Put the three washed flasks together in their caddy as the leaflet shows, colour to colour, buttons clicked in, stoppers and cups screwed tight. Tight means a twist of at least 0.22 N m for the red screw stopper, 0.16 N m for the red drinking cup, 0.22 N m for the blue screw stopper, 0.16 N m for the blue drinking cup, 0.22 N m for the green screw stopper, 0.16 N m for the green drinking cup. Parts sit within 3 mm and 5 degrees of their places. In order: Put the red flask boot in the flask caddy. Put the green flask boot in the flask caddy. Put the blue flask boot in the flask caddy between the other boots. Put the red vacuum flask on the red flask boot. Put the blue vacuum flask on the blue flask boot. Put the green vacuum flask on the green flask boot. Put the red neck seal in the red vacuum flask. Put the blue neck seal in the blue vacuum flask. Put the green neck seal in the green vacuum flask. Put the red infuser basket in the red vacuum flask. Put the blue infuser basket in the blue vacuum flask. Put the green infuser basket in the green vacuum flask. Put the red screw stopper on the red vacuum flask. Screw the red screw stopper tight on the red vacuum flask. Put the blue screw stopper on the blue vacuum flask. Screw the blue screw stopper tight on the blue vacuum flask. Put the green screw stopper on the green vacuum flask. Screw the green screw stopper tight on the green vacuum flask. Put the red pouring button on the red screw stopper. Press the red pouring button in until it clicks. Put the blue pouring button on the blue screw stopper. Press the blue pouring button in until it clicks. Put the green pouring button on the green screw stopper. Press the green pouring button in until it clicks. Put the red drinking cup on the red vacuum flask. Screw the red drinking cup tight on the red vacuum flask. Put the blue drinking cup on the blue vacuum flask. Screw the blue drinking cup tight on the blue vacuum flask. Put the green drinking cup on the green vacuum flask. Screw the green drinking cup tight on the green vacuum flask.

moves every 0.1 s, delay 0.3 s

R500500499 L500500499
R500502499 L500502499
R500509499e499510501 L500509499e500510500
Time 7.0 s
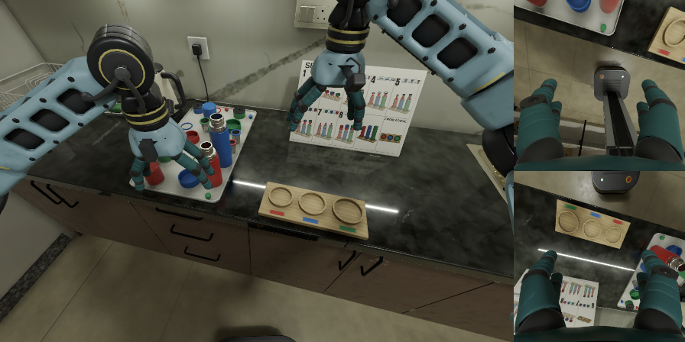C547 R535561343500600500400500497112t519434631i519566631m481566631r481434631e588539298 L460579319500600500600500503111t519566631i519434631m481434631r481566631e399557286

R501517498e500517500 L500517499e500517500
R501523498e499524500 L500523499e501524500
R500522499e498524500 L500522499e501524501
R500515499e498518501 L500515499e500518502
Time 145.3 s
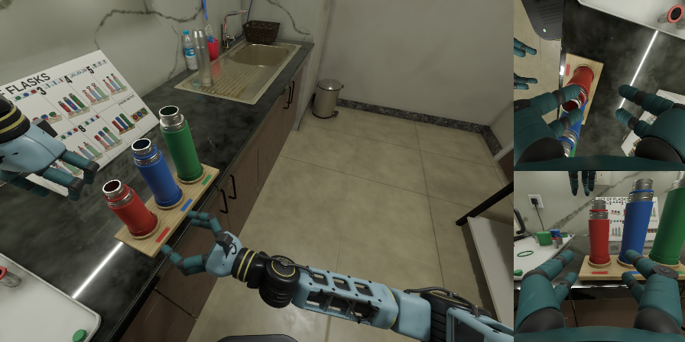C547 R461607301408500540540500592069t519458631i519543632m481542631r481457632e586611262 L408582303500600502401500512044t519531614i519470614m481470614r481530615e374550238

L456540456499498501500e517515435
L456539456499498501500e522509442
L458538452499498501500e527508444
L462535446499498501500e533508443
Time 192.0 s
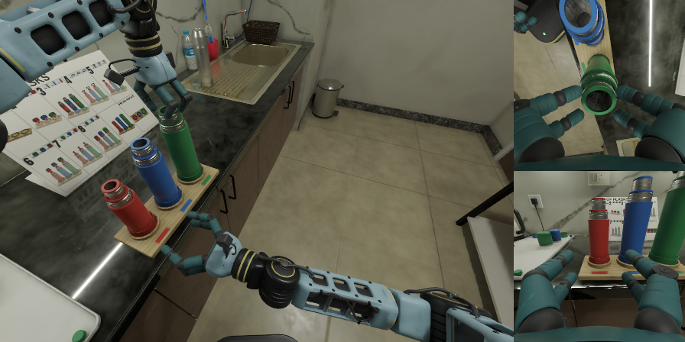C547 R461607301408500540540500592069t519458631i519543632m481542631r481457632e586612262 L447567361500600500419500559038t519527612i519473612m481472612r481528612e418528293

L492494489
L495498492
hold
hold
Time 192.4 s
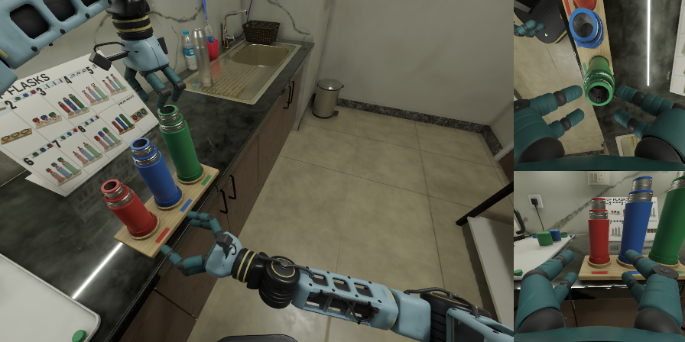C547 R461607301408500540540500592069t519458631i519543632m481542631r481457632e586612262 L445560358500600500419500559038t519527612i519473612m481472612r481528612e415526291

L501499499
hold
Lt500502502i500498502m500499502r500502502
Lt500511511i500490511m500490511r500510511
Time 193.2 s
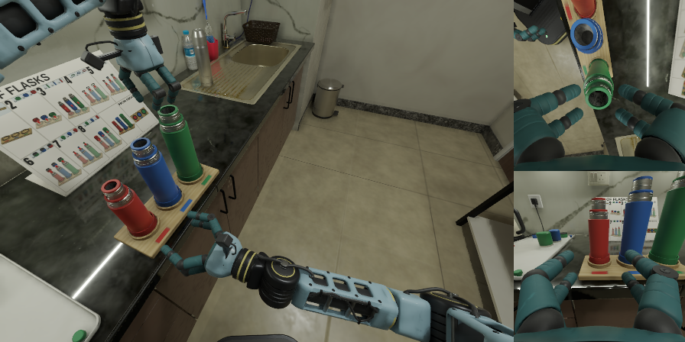C547 R461607301408500540540500592069t519458631i519543632m481542631r481457632e586612262 L444560358500600500419500559068t519544626i519459625m481458625r481541625e415526290

Lt500508500i500491500m500491500r500509500
Lm500496500r500504500
hold
L497499496t500488500i500512500m500512500r500487500
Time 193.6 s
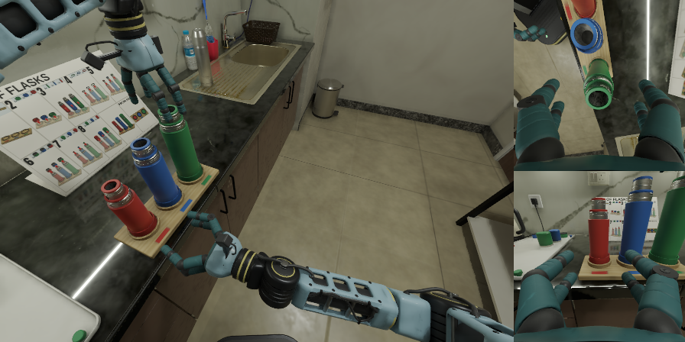C547 R461607301408500540540500592069t519458631i519543632m481542631r481457632e586612262 L444560358500600500419500559111t519563631i519435631m481436631r481564631e415526290

L490498491r500487500
L479498482t500489500i500512500
L466499473t500489499i500511499m500510499r500489499
L454502464500498499500t500489500i500511500m500511500r500489500
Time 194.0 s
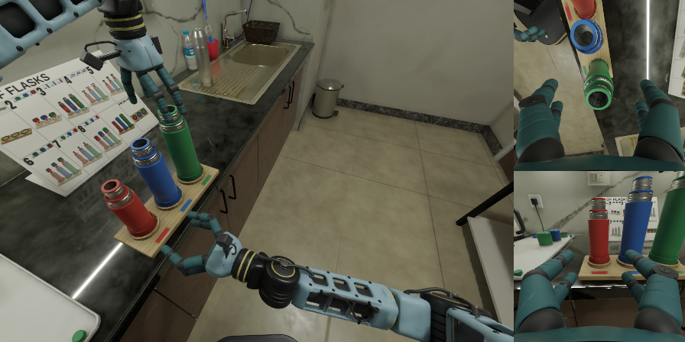C547 R461607301408500540540500592069t519458631i519543632m481542631r481457632e586611262 L442560356500600500419500559095t519555631i519444631m481444632r481555631e413526289

L445507458500497499500t500488500i500512500m500512500r500488500
L440512455500496500500t500488500i500512500m500512500r500488500
L438516456499495500500t500494500i500511500m500512500r500489500e455518452
L439520456499495500500t500497500i500505500m500505500r500494500
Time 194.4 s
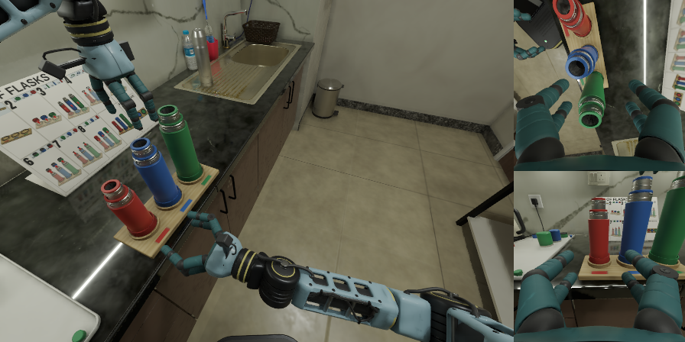C547 R461607301408500540540500592069t519458631i519543632m481542631r481457632e586611262 L426562344500600501418500557071t519543631i519456631m481455631r481544631e397528279

L439523457498494500500t500497500i500504500m500504500r500496500
L441525455498495501500i500503500m500503500r500497500
L443525452499495501500t500493499i500509499m500509499r500491499
L448525448499495501500t500498500i500503500m500503500r500497500
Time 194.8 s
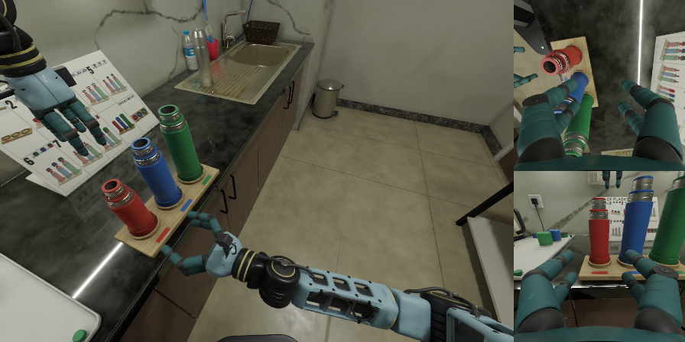C547 R461607301408500540540500592069t519458631i519543632m481542631r481457632e586611262 L403569328501600501414500551057t519537631i519463631m481463631r481536631e382536261

L452525444499495500500i500499500m500501500r500501500
L454524441499496500500i500497500m500497500
L456524440499496501500t500501500i500498500
L457525439499496501500
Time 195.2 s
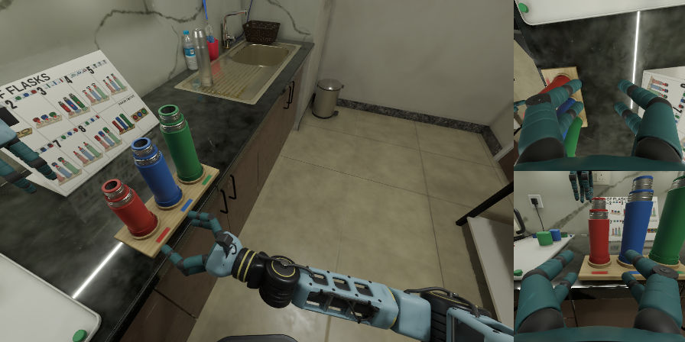C547 R461607301408500540540500592069t519458631i519543632m481542631r481457632e586611262 L385579310501600501411500546051t519534631i519467631m481467631r481533631e374548241

L458526439499496500500e510520443
L457526439499497500500e514506443
L455525440498497501500e517492444
L454524440499497501500e520481447
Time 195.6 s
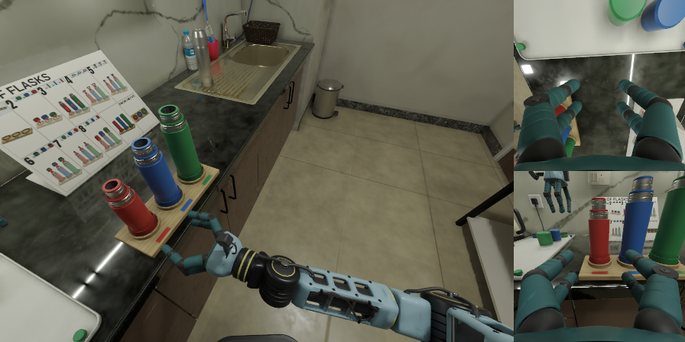C547 R461607302408500540540500592069t519458631i519543632m481542631r481457632e586611262 L369588289501600501409501542053t519534631i519466631m481465631r481535631e376560220

L454524440499496501500e521476453
L456523438e521484462
L460522436499497502500e523494465
L466522433e524502467
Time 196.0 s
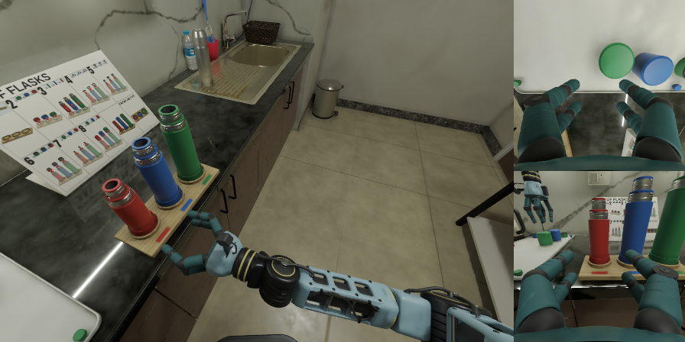C547 R461607302408500540540500592069t519458631i519543632m481542631r481457632e586611263 L353598268502600500408501538053t519534631i519466631m481465631r481535631e383555200

L471522431500497501500e524505471
L476521432e523504474
L481519436e522504478
L487518447499499501500
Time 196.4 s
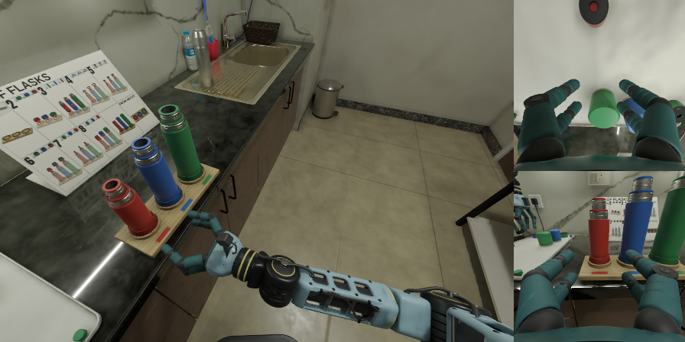C547 R461607302408500540540500592069t519458631i519543632m481542631r481457632e586612263 L340606244501600501406501535053t519534631i519466631m481465631r481535631e391555189

L492514462
L496511477
hold
hold
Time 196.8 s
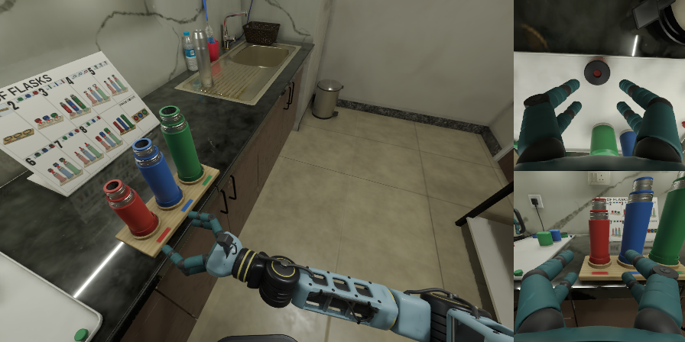C547 R461608302408500540540500592069t519458631i519543632m481542631r481457632e586612262 L336613227501600501406500535053t519534631i519466631m481465631r481535631e397557182

hold
hold
hold
hold
L501499501
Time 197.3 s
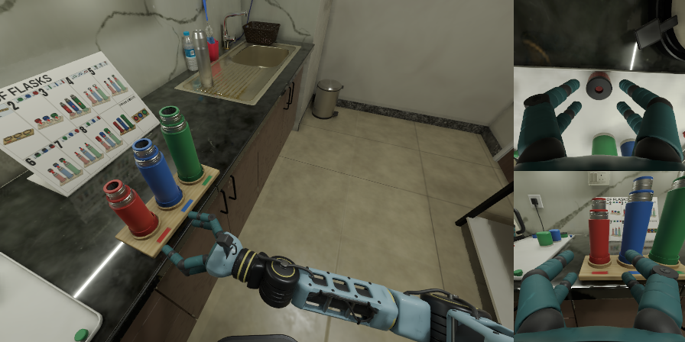C547 R461608302408500540540500592069t519458631i519543632m481542631r481457632e586612262 L335614225500600500406500534053t519534631i519466631m481465631r481535631e398557182

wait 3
L501508500t500495500i500505500m500505500r500495500
L502517500
L502520500t500495500i500505500r500495500
L501516499t500495500i500505500m500505500r500495500e501509500
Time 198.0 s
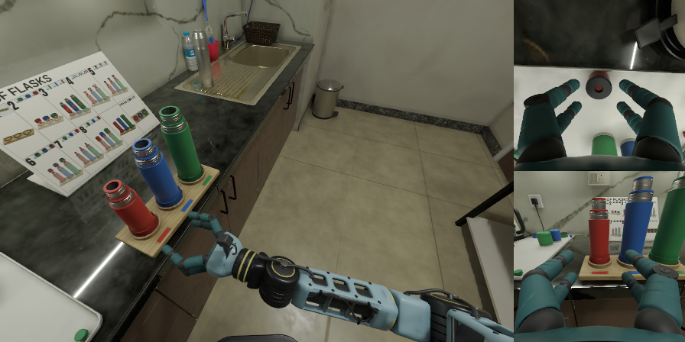C547 R461608302408500540540500592069t519458631i519543632m481542631r481457632e586612262 L335614225500600500406500534052t519534631i519466631m481465631r481535631e398557182

L501509499t500495500i500505500m500505500r500495500e499507501
Lt500495500i500505500m500505500r500495500
Lt500495500i500505500m500505500r500495500
Lt500495500i500505500m500505500r500495500
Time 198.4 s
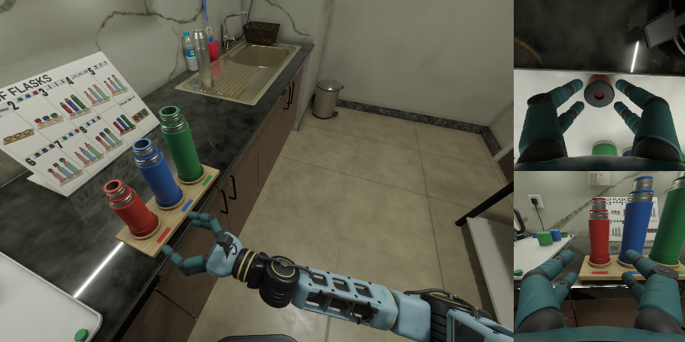C547 R461608302408500540540500592069t519458631i519543632m481542631r481457632e586612262 L335620225500600500406500534041t519528631i519471631m481471631r481529631e398559182

Lt500495500i500505500m500505500r500495500
Lt500495500i500505500m500505500r500495500
Lt500501500i500501500m500499500r500495500
L501498500t500497499i500505499m500505499r500495499
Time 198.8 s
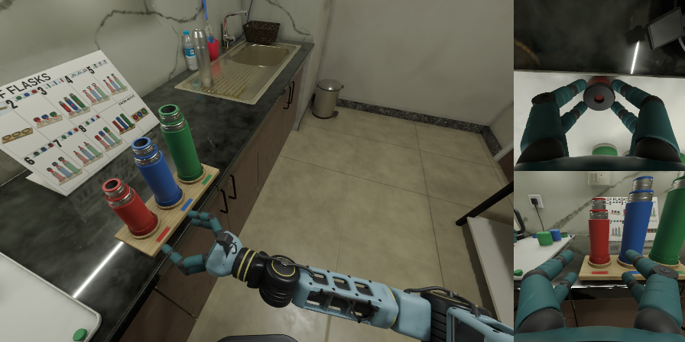C547 R461607302408500540540500592069t519458631i519543632m481542631r481457632e586611263 L335620225500600500406500534030t519522631i519476631m481476631r481524631e398558182

L501494500t500491497i500514496m500514496r500487496
L501489500t500486495i500521492m500522492r500481492
L501484500t500489496i500517494m500517494r500485494
L501482500m500515495
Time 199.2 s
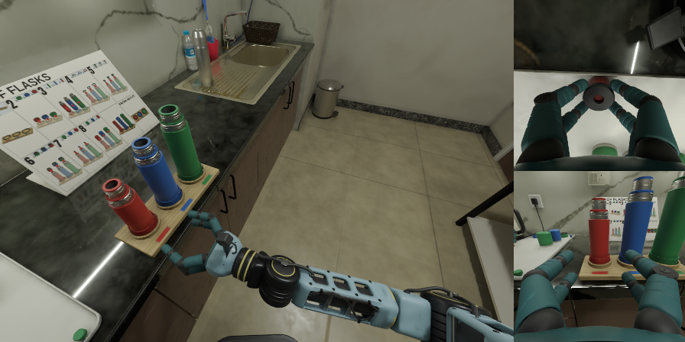C547 R461607302408500540540500592069t519458631i519543632m481542631r481457632e586611263 L335620225500600500406500534026t519521631i519478631m481478631r481521631e398558182

L501487500
hold
hold
hold
